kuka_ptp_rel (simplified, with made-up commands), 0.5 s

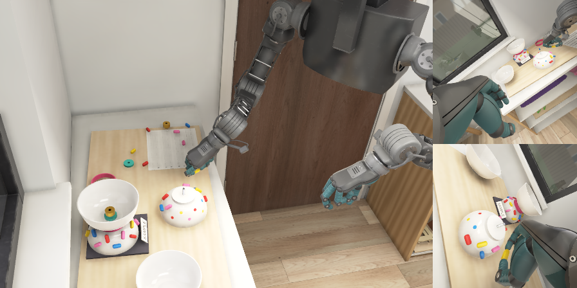R joints 10 14 -22 106 -18 -90 24, 516 -249 121, -11 -36 -93, 98 -19 -4, 11, tips 17 28 106, 18 64 108, 6 43 69, -10 41 61. L joints 32 51 -22 115 66 -79 -2, 518 241 313, 0 0 -100, -77 64 0, 40, tips 15 -19 125, 23 -74 125, 6 -74 125, -10 -40 66. Torso joints 458. Base. Camera 1408 492 1183, -62 -46 -63, -62 78 4

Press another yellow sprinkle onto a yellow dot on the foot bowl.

R: PTP_REL {A1 11.52, A2 -4.76, A3 -15.65, A4 -12.09, A5 -2.23, A6 -4.07, A7 -17.59}
R: GRIP(9.0)
L: GRIP(39.8)
